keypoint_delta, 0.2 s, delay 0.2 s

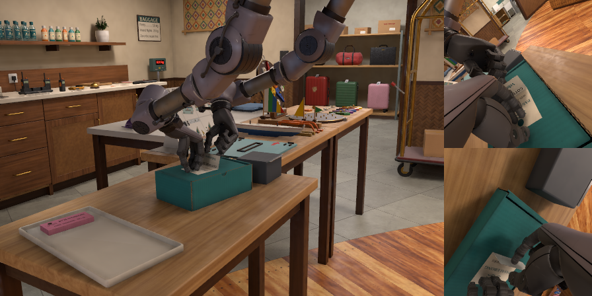R -42 281 1195, -48 46 -75, 63 77 7, 1, tips 15 39 123, 22 65 125, 5 44 66, -12 42 59, -27 39 54. L -94 310 1133, 1 100 1, -69 1 -72, 13, tips 17 -33 124, 22 -62 125, 5 -61 125, -12 -63 122, -31 -63 109. Base. Camera 406, 0 22 98, 100 2 0

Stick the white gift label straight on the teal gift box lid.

R506496506497479493489473490t500500500i499494498m500499499r500500500l500500499 L501507500491500489508500508t495507502i500495501m500494503r500500500l500501500 B500500500
